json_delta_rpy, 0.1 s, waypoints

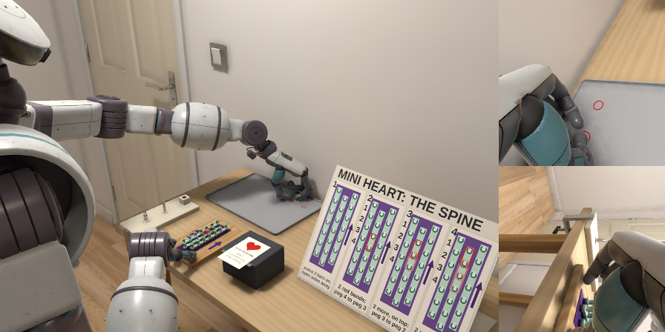R 462 191 29, 76 21 -62, -21 98 7, 43, tips 13 15 151, 21 103 154, 8 55 93. L 895 251 5, -4 -11 -99, -79 61 -4, 0, tips 25 -44 133, 27 -73 135, 9 -54 93. Camera 20 -893 832, 48 76 -44, 83 -55 -5

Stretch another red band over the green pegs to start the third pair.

{"right": {"position": {"x": 1.7, "y": -1.0, "z": -15.1}, "rotation": {"roll": -1.4, "pitch": 1.1, "yaw": 0.0}, "grip": 0.34, "thumb": {"thumb_x": 11.1, "thumb_y": 0.5, "thumb_z": 0.7}, "index": {"index_x": 6.0, "index_y": -3.9, "index_z": 0.0}, "middle": {"middle_x": 0.5, "middle_y": 0.0, "middle_z": -0.1}}, "left": {"position": {"x": 1.2, "y": 0.7, "z": -3.7}, "rotation": {"roll": -0.1, "pitch": 0.1, "yaw": 0.0}, "thumb": {"thumb_x": -0.1, "thumb_y": 0.2, "thumb_z": 0.1}, "index": {"index_x": -0.1, "index_y": -0.2, "index_z": 0.1}, "middle": {"middle_x": 0.1, "middle_y": 0.0, "middle_z": 0.6}}}
